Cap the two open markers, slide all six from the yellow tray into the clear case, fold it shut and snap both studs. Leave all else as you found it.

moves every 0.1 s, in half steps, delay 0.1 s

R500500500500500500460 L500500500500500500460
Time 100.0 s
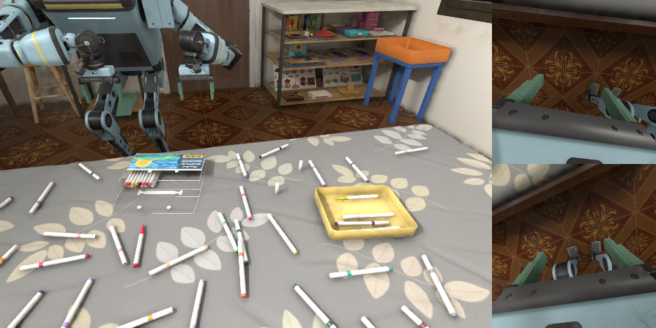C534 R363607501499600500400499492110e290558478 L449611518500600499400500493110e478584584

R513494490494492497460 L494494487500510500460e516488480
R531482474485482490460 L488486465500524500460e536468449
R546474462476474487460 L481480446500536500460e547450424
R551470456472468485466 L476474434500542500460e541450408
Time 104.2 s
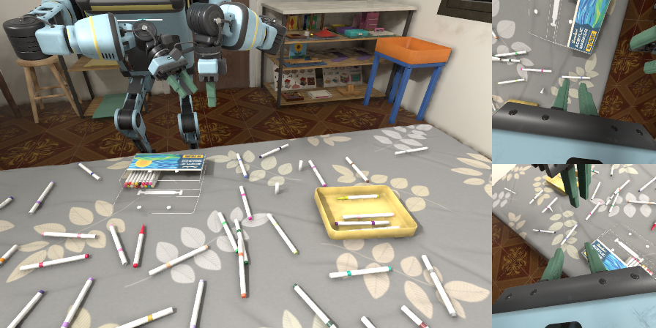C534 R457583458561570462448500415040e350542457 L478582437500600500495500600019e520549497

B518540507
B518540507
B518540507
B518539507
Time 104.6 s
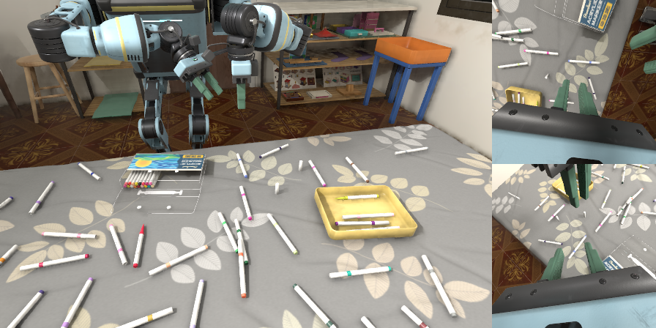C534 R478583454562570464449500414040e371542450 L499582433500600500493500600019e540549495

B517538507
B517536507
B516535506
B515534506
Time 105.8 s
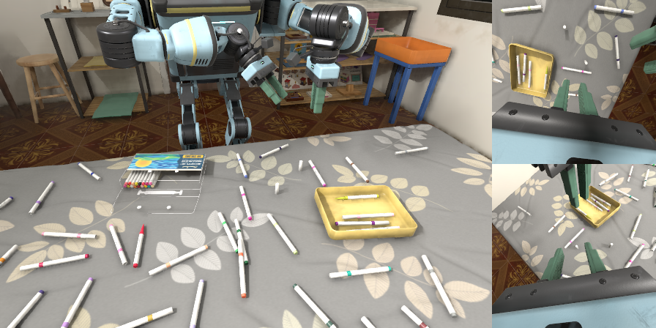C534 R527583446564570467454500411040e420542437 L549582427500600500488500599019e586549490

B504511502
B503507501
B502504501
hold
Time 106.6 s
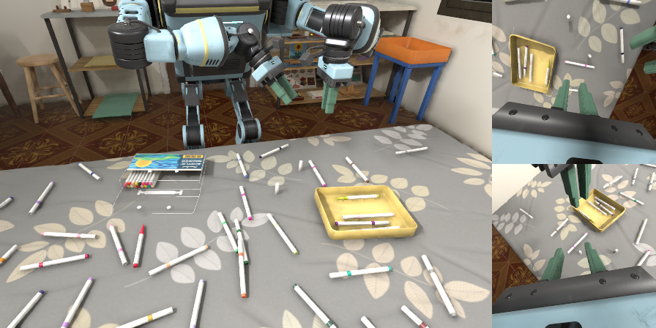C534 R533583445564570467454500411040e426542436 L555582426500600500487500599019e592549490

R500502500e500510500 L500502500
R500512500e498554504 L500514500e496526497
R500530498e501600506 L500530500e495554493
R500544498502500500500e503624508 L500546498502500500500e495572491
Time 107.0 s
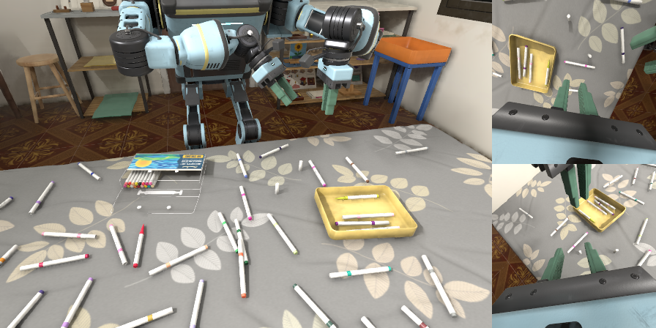C534 R533585445564570467455500411040e426547436 L555584426500600500487500599019e592551490

R500552498e508630513 L502554498e497576490
R502552500e510618515 L502552500e499572492
R500548500e512602513 L500546500e501566492
R500542500e511592511 L500544500e501560492
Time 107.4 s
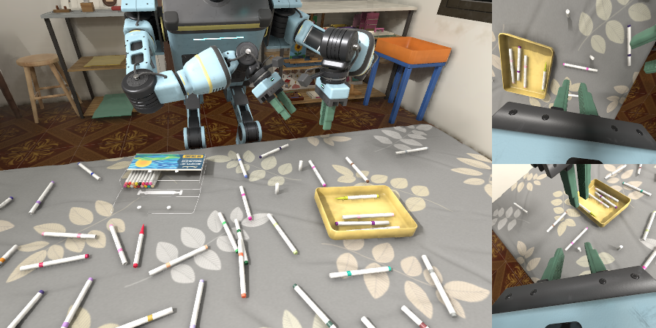C534 R533596445564570468455501411040e427574439 L555596426500600501487499599019e592567488

R500538500e513582510 L500538500e505550491
R500538500e513580510 L500536500e507544493
R500538500e514580512 L500536500e507542495
R500538500e517582520 L500536500e507540495
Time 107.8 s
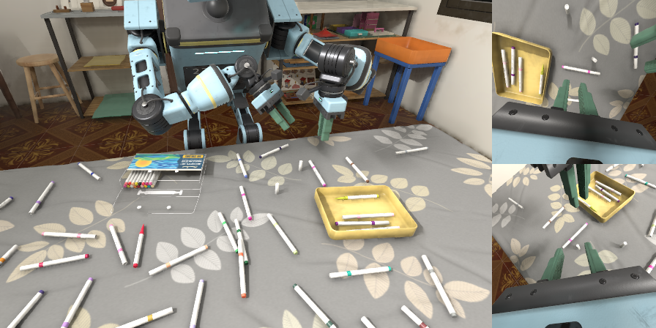C534 R533605445564570468455501411040e429593441 L555604426500600501487499599019e592578486

R500530500e519580524 L500530502e507536495
R500520500498502500500e519568526 L500520502498500500500e505528495
R500508502e515544524
Re506518515
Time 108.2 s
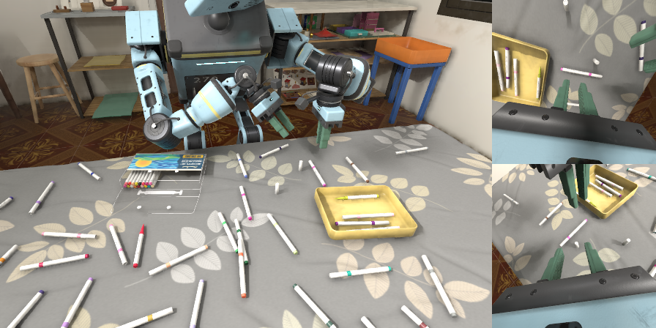C534 R533610445564570467455500411040e433609445 L555610426500600500487500599019e594586485

hold
hold
hold
Re497494492
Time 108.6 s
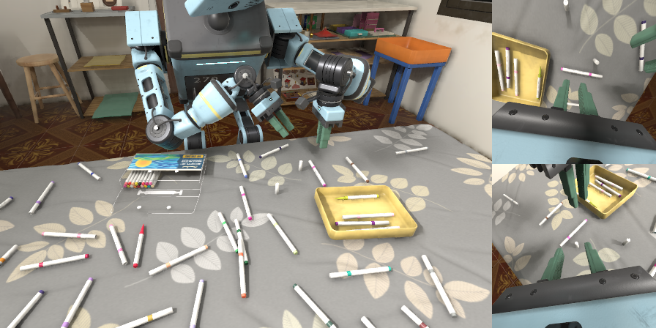C534 R533610445564570467454500411040e434611447 L555610426500600500487500599019e594586485

Re491474473
Re487454459
Re485444458
R500500500e487440459
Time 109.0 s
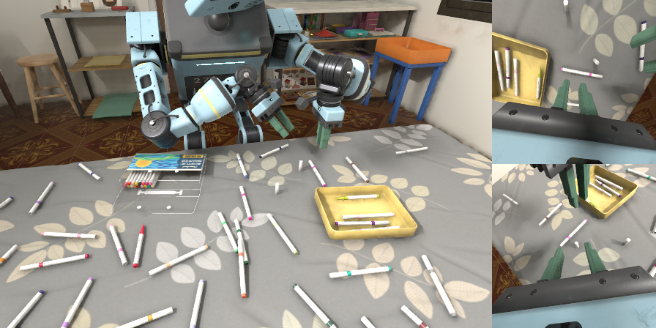C534 R533610445564570467454500411040e432606443 L555610426500600500487500599019e594586485

Re489438463
Re490438467
Re493440473
R500500500
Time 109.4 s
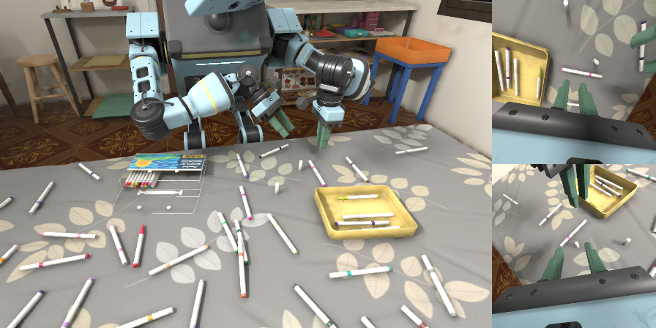C534 R533610445564570467454500411040e430593435 L555610426500600500487500599019e594586485

Re497486492
hold
hold
hold
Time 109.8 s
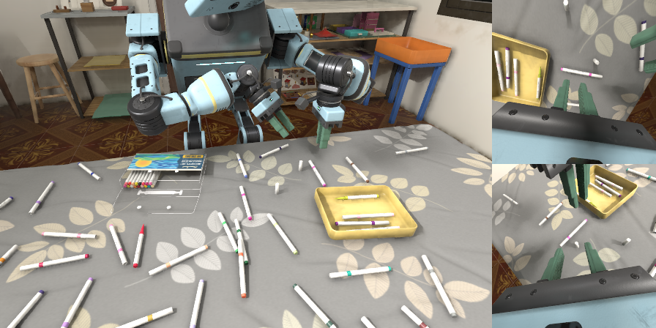C534 R533610445564570467454500411040e429588432 L555610426500600500487500599019e594586485

R513524492500482500500 L516508482e506482499
R526548483500464500500 L536516461e512462499
R528564481500462500500 L554522445502502500500e511452495
R522566485500470500500 L563526436e503460488
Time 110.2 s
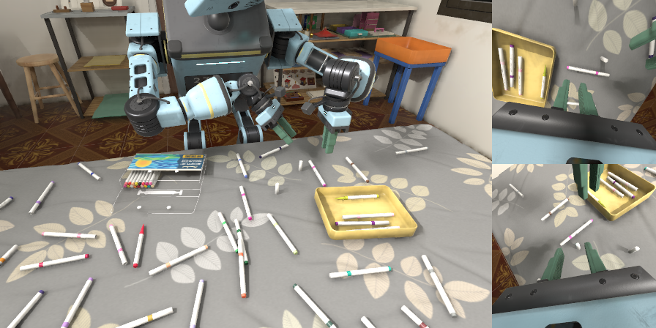C534 R536617443568570478469500405040e427589432 L560612421500600500487500599019e595582485

R513564492500482500500 L568528429500502500500e489478479
R504552498 L564530432498504502500e479494472
R500530500 L554536445e479500478
R500508498 L538542461
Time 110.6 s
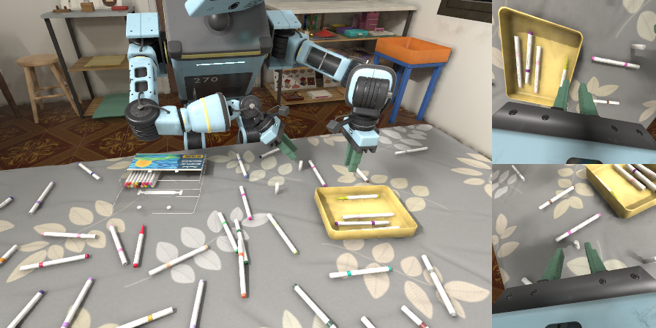C534 R539629442570570485480500402040e425593434 L574618406499600501489499599019e593577480

R500502500 L521548477
L507548491
L500530500
L498510500
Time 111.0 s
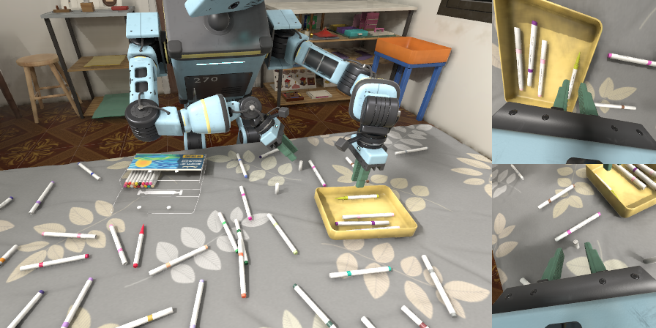C534 R539629442570570485480500402040e425594434 L578628402499600500490500599019e590579478

hold
hold
R513524492 L500528500500502498500
R527544489 L500554498
R531546490 L500556498
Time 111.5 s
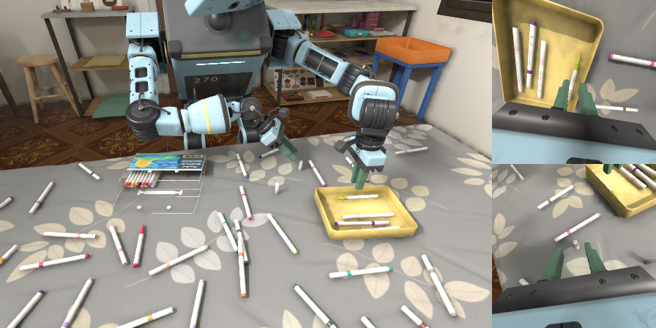C534 R540631441570570485479500402040e426595434 L578630402500600500490500600019e590581478

R527534493500500498500 L500538500
R518518496 L500526500
L500524500
L500516500
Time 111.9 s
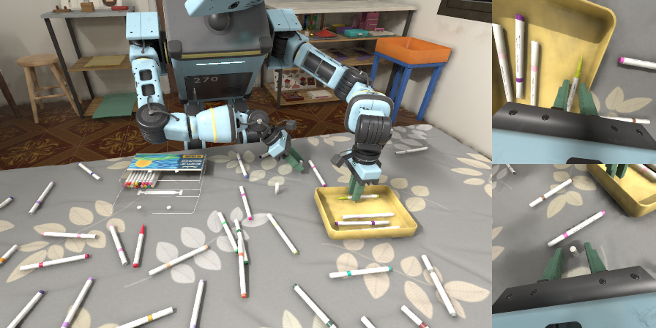C534 R546639439570569485479500402040e431598437 L578639402500600500490500600019e588585478

hold
hold
L500502500
R500500500500500500460 L500500500500502500481
hold
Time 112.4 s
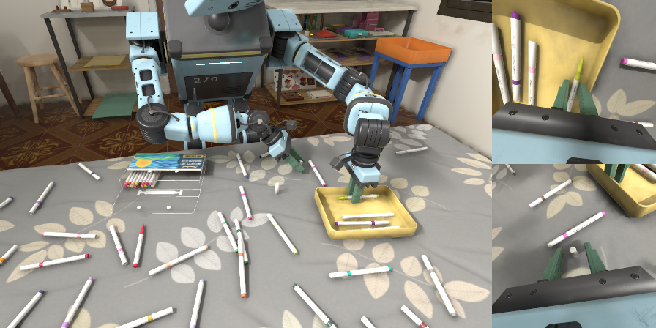C534 R546639439571569485479500402040e431598437 L578641402500600500490500600019e588585478

L500502500500500500500
hold
hold
hold
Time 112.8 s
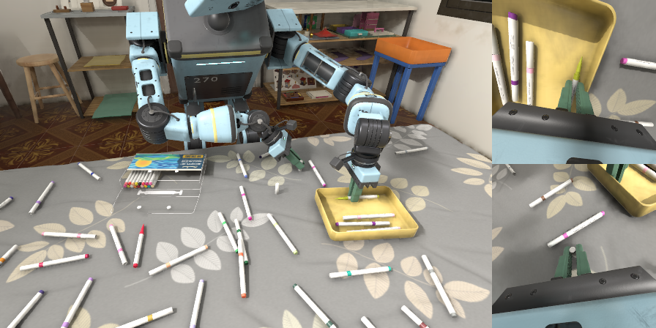C534 R546639439571569485479500402010e431598437 L578641402501600500491500600010e588585478

R500496500 L500496500
R500480500 L494476497499498506500
R500462500 L487452494495496513500
R499452494e502470486 L478452489493492523500
R499448488502502500500e500466484 L468466488490488531500
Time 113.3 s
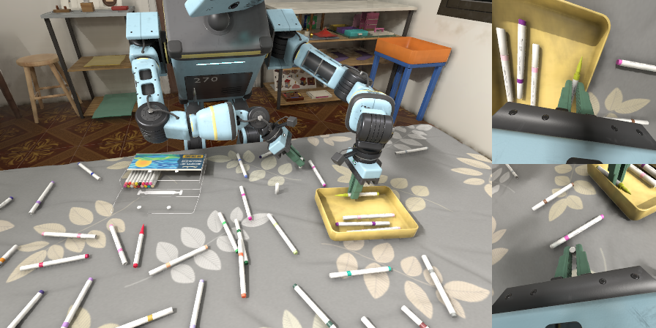C534 R546635439571569485479500402010e431597437 L577636401496600498490501599010e589584478

R499450474504504498500 L466476486488486534500
R497450462505508495500 L466476486486488534500
R494454450507510493500 L468476486488488536500
R493458442507510493500 L468478486488488536500e510512517
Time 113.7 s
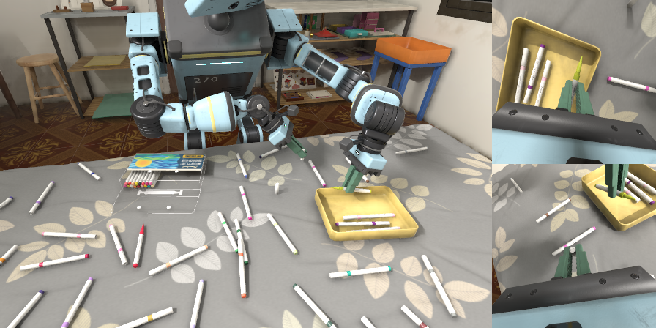C534 R545624434571568485476503403010e430590434 L570629399473596489480506598010e591585481

R493460438507512493500 L470478487486488536500e512512517
R495460438507512493500 L473478489486488536500
R494460436507512493500 L474478489488486536500
R492462436507512491500 L476482489488486534500
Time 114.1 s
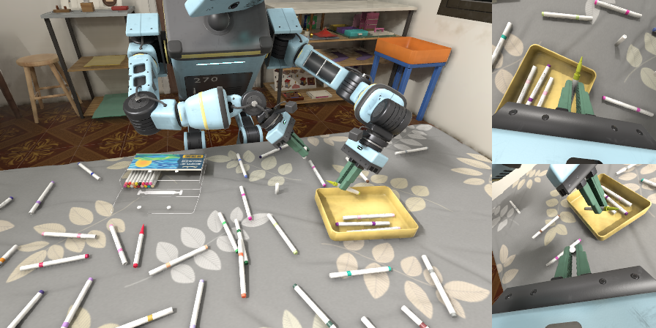C534 R544614421573566482469510406010e427587431 L563624396451584477469508595010e593589485

R493462438507512491500e491480491 L479482490488488534500
R493460438507512493500 L479482492486488536500
R493460438507512493500 L479484492486488536500
R493460438507512493500 L479486492488488536500
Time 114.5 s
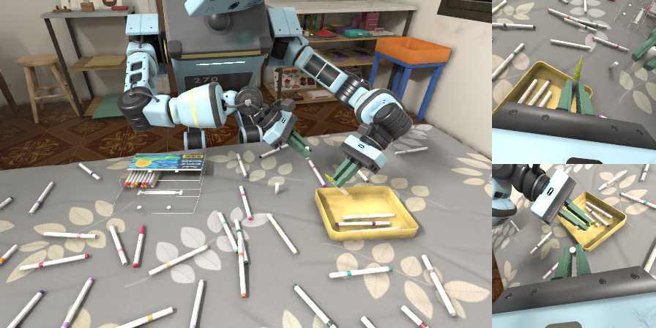C534 R542606408575562479461517409010e425583430 L558620394434566464458507591010e593595490

R492462436505514493500 L479486494488488536500
R497462438505512493500 L481490494488488534500
R506474447505510493500 L483498496488488532500
R515488456505508495500 L485508496489488529500
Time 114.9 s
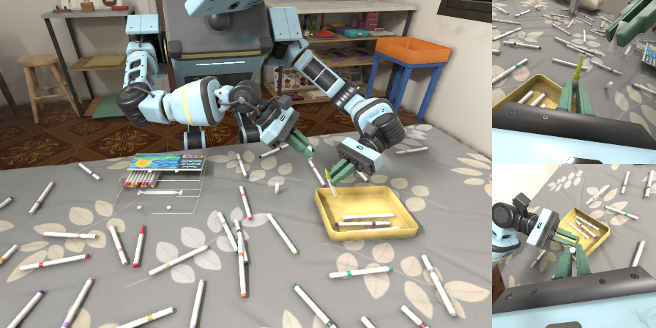C534 R541597395577559475454523414010e426579429 L554618392424544453449503586010e592603495

R527502471503506496500 L494524499492492519500
R532514484 L498534500
R533520492 L500526500
R528518495
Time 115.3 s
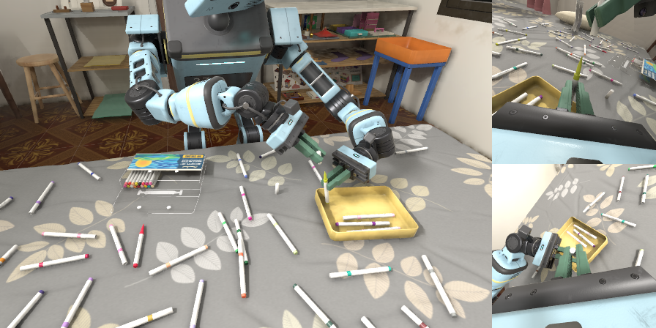C534 R546597388577558474452527417010e433579431 L553622392421530446444500583010e589610498

R516510498
R506504499
hold
hold
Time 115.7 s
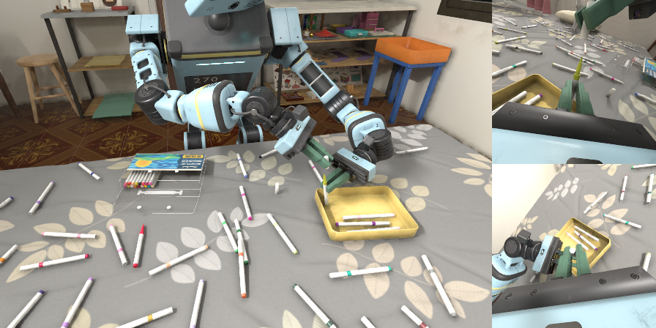C534 R549599387577558474451527417010e437579432 L552623392421530446444501583010e588610498

R498518504e496502498 L500506500
R499534506 L502510502
R501538506
R505532505 L502510500502500500500
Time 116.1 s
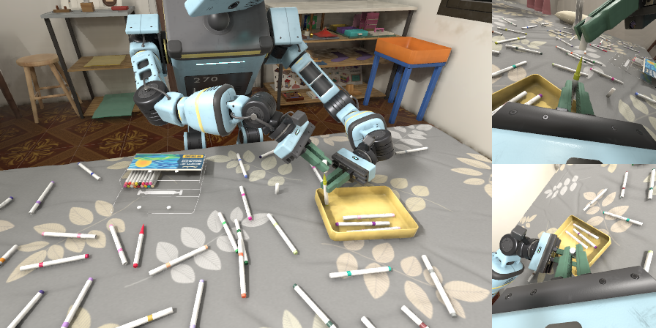C534 R549604388577558474451527417010e436580432 L552623392421529446444501583010e588610498

R506528503 L500510500
R508528503
R508524503
R507522505
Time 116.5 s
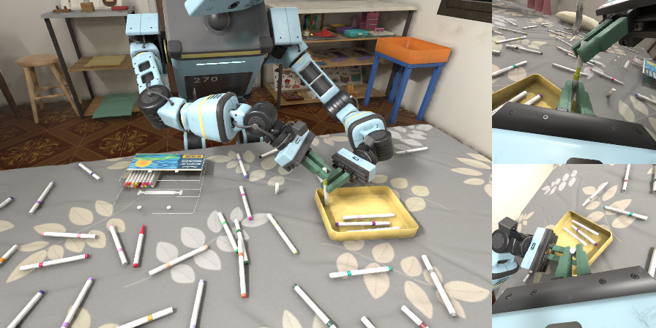C534 R551610389577558474451527417010e437583433 L553623392421529446444500583010e588610498

R504520503
R506518501
R506520501
R506526503
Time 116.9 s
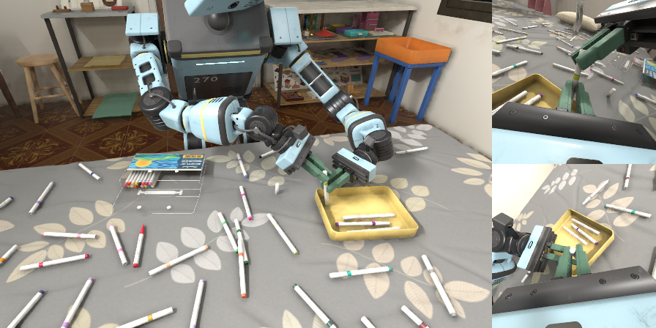C534 R551612389578557473451527417010e438585434 L553623392421529446444500583010e588611498

R507532505
R507534505
hold
R504522503
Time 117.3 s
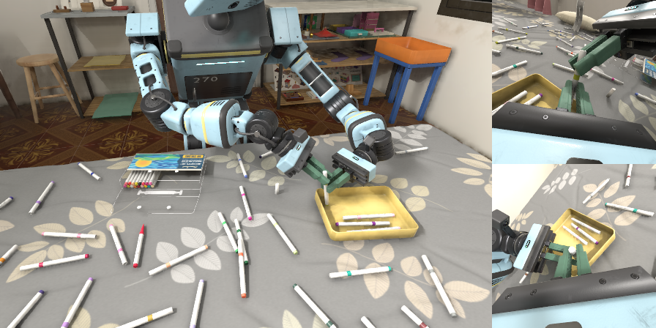C534 R552615390578556473452527417011e439587435 L553623392421529446444500583010e588610498

hold
hold
R502512502500500502520
R500506502
R502500500500500500500
